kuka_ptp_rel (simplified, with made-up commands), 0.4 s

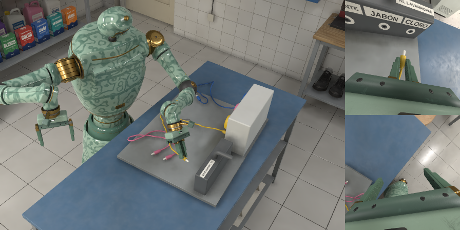R joints 143 89 -107 123 -131 125 -171, 418 -430 986, 19 -6 -98, -34 -94 -1, 110. L joints 73 11 -58 86 56 -101 101, 671 31 845, 62 -9 -78, 16 -96 23, 14. Torso joints 206. Base. Camera 1523 -708 2057, -59 47 -65, 59 81 4

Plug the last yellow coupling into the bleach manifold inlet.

R: PTP_REL {A1 -0.04, A2 -0.03, A3 -0.04, A4 -0.03, A5 0.03, A6 -0.09, A7 0.06}
L: PTP_REL {A1 4.68, A2 -9.20, A3 -1.09, A4 -21.01, A5 -7.84, A6 10.22, A7 3.53}
L: GRIP(0.4)
